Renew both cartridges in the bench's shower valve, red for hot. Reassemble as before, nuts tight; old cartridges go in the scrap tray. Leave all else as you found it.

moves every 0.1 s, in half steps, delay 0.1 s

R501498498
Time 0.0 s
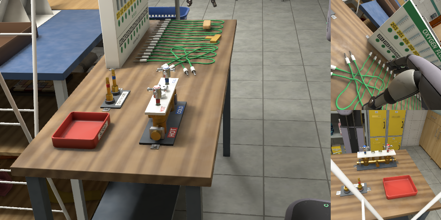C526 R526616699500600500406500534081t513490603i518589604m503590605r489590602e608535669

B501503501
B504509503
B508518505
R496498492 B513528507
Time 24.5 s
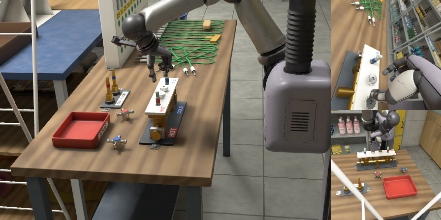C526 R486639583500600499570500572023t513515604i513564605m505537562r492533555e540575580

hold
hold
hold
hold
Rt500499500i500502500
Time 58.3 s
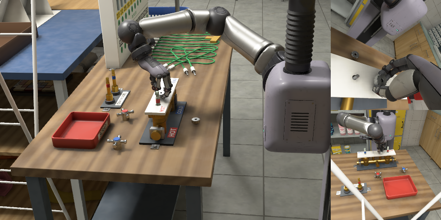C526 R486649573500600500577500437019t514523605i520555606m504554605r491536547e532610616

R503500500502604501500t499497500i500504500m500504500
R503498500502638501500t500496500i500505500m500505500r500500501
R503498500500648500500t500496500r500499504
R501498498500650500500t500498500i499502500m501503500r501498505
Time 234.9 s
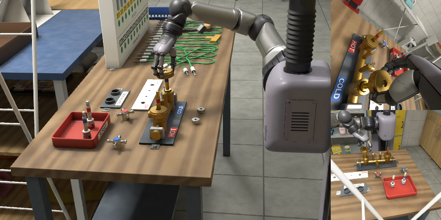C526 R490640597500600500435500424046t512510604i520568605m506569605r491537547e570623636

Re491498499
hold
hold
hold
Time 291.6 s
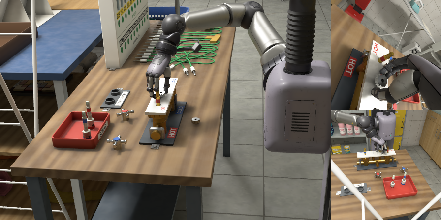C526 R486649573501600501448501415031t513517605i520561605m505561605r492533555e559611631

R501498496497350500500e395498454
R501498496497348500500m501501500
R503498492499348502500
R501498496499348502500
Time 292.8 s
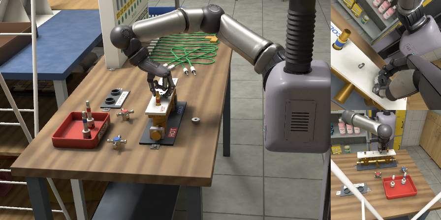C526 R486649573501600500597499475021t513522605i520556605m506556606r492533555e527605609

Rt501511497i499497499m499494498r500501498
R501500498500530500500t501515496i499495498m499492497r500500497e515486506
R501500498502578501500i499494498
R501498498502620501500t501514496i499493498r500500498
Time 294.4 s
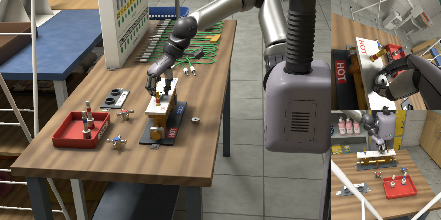C526 R486649573501600500407501463018t512524604i520555605m505555605r492536548e569592622

R498498499502618501500t502519493m500490496e471452452
R498500499500630500500t502516495i498492498m499491497e442462451
R498498499500640503500t502518494i498491497e411482456
R498498499500648503500m499490496e394488446
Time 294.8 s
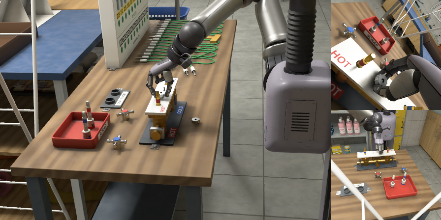C526 R486649573501600500405501531018t512524604i520555605m505555605r492536547e565585615

R498498499500650503500
R500498500502650501500t502519493e410472403
R500498500502650501500
R500498500500652500500
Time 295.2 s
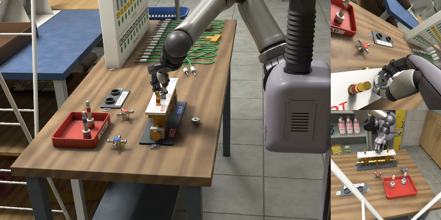C526 R486649573500600500474500596018t512523604i520554605m505554605r492536547e545580599

R502498501501650498500e441490403
R503500500501650498500e456486387
R503498500503642500500t501515496i499494499m500493498e470484375
R501496498502600501500t500505499i500498500m500498500e485488398
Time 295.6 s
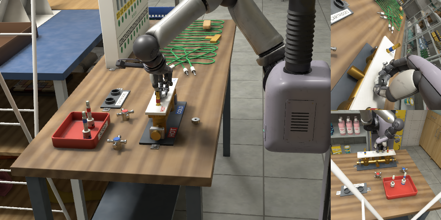C526 R486649573501600500549499587018t512523604i520554605m505554605r492536547e537579586

R501496498500544503500t500499500i500501500m500501500e499490433
R500498500498468503500t500498500i500502500m500502500
R502498501499408502500t500497500i500503500m500503500e546472501
R501498498500370500500t500496500i500504500m500504500e562468530
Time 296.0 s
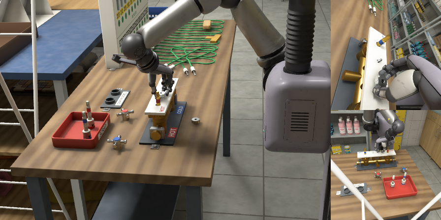C526 R486649573500600500565500576023t512521604i520556605m505556605r492536547e536577572

R501498498500354500500i500503500
R501498498500350500500t500497500m500503500r500499501e575482584
R501500498500350500500t501499500i500501500r500499504e563514642
R502500497500350500500i500502500r500498505e542564698
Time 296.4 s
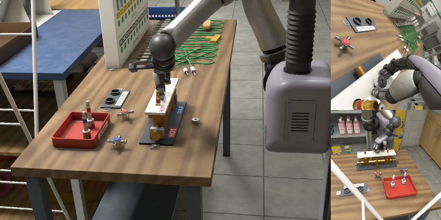C526 R486649573501600500486500599030t512517604i520559605m505560605r492536547e547572579

R500500497499352502500r500498506e534608717
R497498500498352503500r500499504e543630694
R497498500499354502500m501501500r500500503
R500498500499354502500e561624618
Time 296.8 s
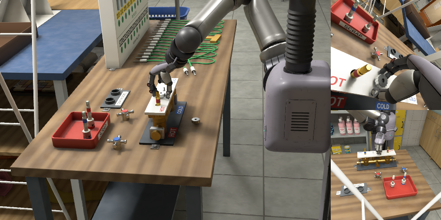C526 R486649573501600499414501551031t512517604i520561605m505561605r492534554e555585613

R500498500500356500500
R500500500499360502500
R499500502500366503500r500500501
R498500499500368503500
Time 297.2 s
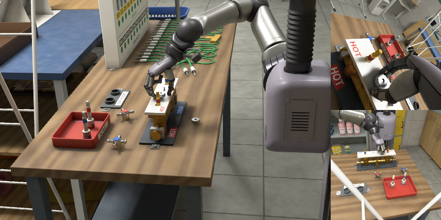C526 R486649573501600499404501470031t512517604i520561605m506561605r492534555e563604629

R498498499500366503500
R498498499499362502500
R498498499499356502500
R500498497499352502500
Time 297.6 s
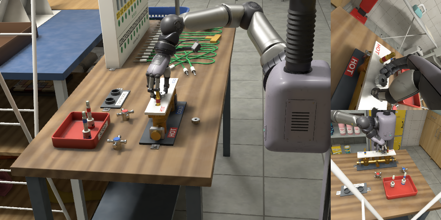C526 R486649573501600500453501412031t512517604i520561605m506561605r492534555e560611631

R501498496499350502500e392498454
R499498494497348500500
R502498494500348500500m500502500
R501498496500348500500
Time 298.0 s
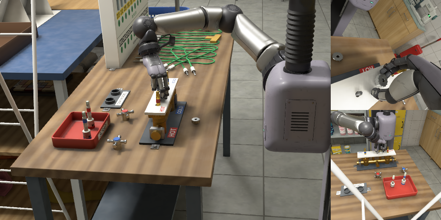C526 R486649573500600500538500408031t512517604i520561605m506561605r492534555e543610625

R502500497500350500500
R501500498500372500500t500505500i500495500m500495500e441474431
R501498498500418500500
Rm500495500e490474473
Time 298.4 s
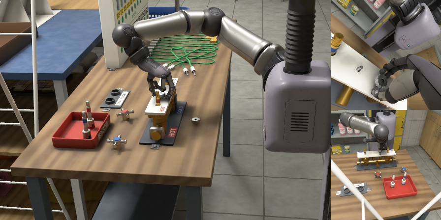C526 R486649573500600500594500466027t513519604i520559605m505559605r492534555e528609613

Rt500504500i500495500m500495500
Rt500504500i500495500m500495500
Rt500501500i500499500m500499500
Rt501509498i499497499m500496498r500500499
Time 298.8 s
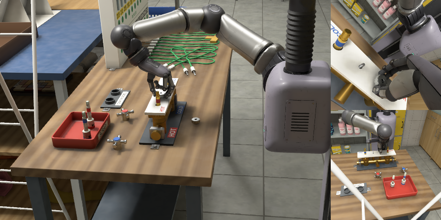C526 R486649573500600500597500474021t512522605i521555606m505556606r492534555e527605609

Rt502516494i498493497m499493496r500500497
R501500498500518500500t502519493i498491497m499491496e509488501
R501500498500560500500t502519494i499490497m500489496
R501498498500600500500t502516496i499491498m500491497r500500498
R501498498500626500500t501513497i499493499m500493498r500500498
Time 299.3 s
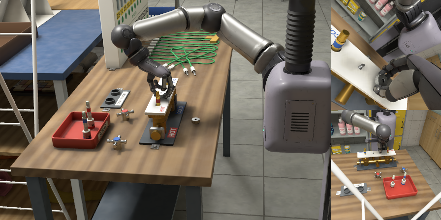C526 R486649573500600500593500464018t513524604i520555605m505555605r492534553e529604610

R501498498500632500500t501514496i498493498m500492497r500500498
R501498498500634500500t502516495i498492498m500491497r500500498
R500498497500634500500t502518494i498491497m500490496r500500498
R500500497500636500500t503519494i499490497r500501498
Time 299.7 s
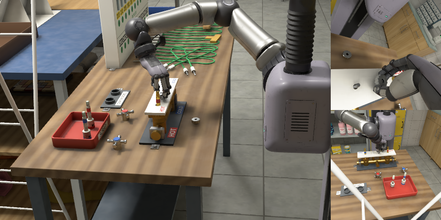C526 R486649573500600500544500410018t512524604i520555605m505555605r492534550e541603620

R500500497500636500500r500501498e600498540
R500500497499634502500t502517494i499491497r500501498
R500498497499630502500t502518494i498490497
R500498497499622502500r500501499
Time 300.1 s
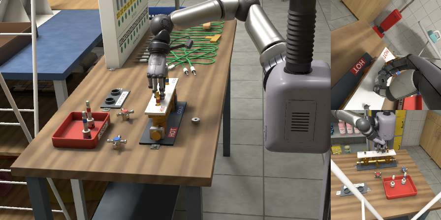C526 R486649573500600501466501406018t512524604i521554605m506555605r492535548e558602627

R500498497498616499500t503519494e557432465
R500500497498610499500e535448469
R498500499499604502500t502513496i498494498m499493497e516464474
R498500499499606502500t502514496i498493498m499492497e498464469
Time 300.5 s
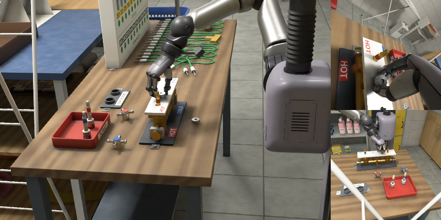C526 R486649573501600500413501450018t512524604i520554605m506555605r492536547e568592623

R500500500500616500500t503516495i498492498m500491497e478456459
R498500499500620500500t502518494i499490497e454462457
R498498499502612501500t502516495i499491497e441478465
R498498499500598503500t502518494i498490497m499490496e434492472
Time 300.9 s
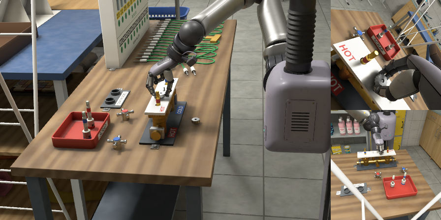C526 R486649573501600500401501513018t513524604i520555605m505555605r492536547e566586617

R498498499500588503500t502517494i498491497e432500475
R500498500499584502500t503514496i498493498m499492497e436492466
R500498500500584500500t504516495i498492498m500491497
R502498501500584500500t506519494m500490496
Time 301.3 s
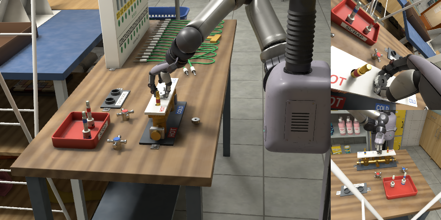C526 R486649573500600500426500567018t510523604i520554605m505555605r492536547e552584610

R502500501500584500500i498491497e454476434
R502500501500584500500t508520494
R500498500500584500500
R500498500500584500500t505516496i499493498m499493498
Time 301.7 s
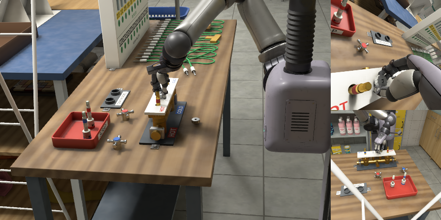C526 R486649573500600500467500594018t512523604i520554605m505554605r492536547e545580599

R501498498500584500500t505516495
R501498498500582500500t505519494i499492498m500492497
R501498498500582500500t506521493i498491497m500491496
R501500498500582500500t508520493m500490496e472500450
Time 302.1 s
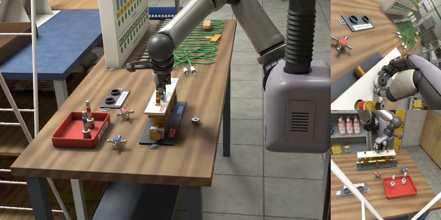C526 R486649573500600500509500600018t510523604i521554605m505555606r492536547e540579592

R501500498500582500500e480492436
R500498500500572500500t511520493e488490432
R498498499500548500500
hold
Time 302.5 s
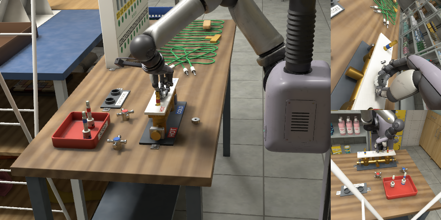C526 R486649573500600500557500582018t509524604i521553605m506555605r492536547e536578580

hold
Rt511519493m499489495
hold
Rt507512497i498494498m499493497
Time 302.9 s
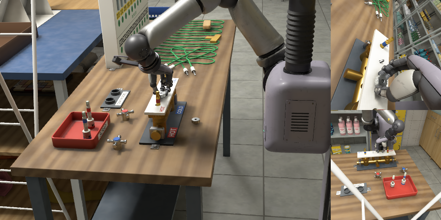C526 R486649573500600500561500579018t509524604i521553605m506555606r492536547e536578579

Rt500502500i500499500m500499500
R501494498t499499500i500501500m501501500
R501482498t499498500i500503500m501503500
R501470498500500500500t500500499i500501500m500501500
R503460500502496501500t500499500i500501500m500502500
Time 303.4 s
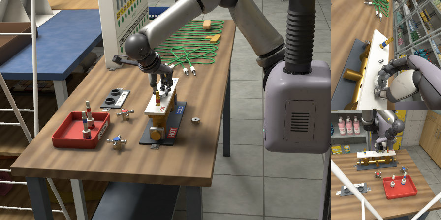C526 R486649573500600500561500579022t509522604i521555605m506557606r492536547e536578579

R506460499502484501500t501494500i500507500m500507500r500499502
R511472498500458500500t502493501i499507500m500506500r500499504
R517484500500428500500t503495501r500499504e549478531
R526494502500396500500r500499505e567478554
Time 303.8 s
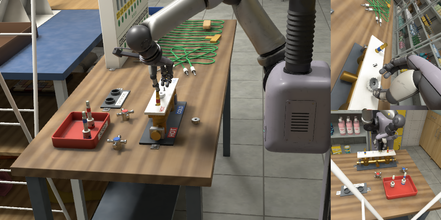C526 R486642573500600500554500584032t510517604i521561605m506562606r492535549e540575579

R532498503500376500500r500499504e571496596
R536500501498364499500t501500500r500499504e562532643
R534500500498362499500e549574678
R532500501499362502500e547606682
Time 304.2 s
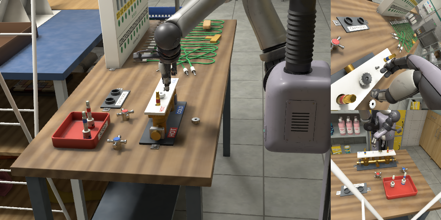C526 R491642573501600500490500600035t512515605i520563605m506563606r492534554e551574593

R530498502499362502500e553628666
R532498503500362503500e565640643
R532498503499362502500e576644617
R534498505500362500500e582640588
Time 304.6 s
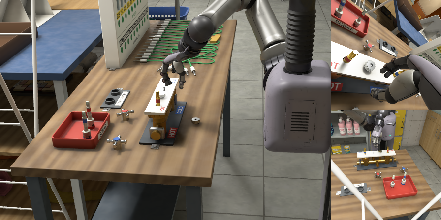C526 R498642574500600500414500552035t512515605i520563605m506563606r492534555e563600627

R532504503500362500500e576636565
R533514502502362501500
R533534502499362502500
R532560503499360502500
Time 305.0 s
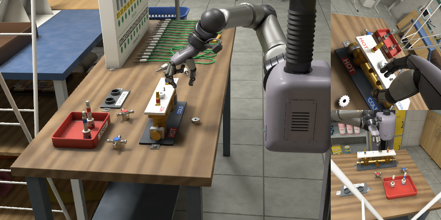C526 R503643575501600500401501483035t512515605i520563605m506563606r492534555e572617635

R530584502499362502500
R529596501499368502500
R524592500499384502500
R520572500500414503500
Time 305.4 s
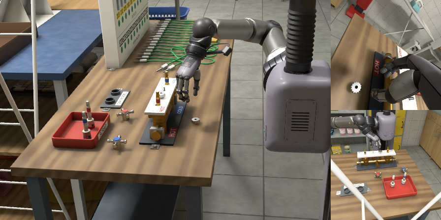C526 R508655575501600500444500417035t512515605i520563605m506563606r492534555e577629637

R512548501502446501500
R506524499502474501500
hold
hold
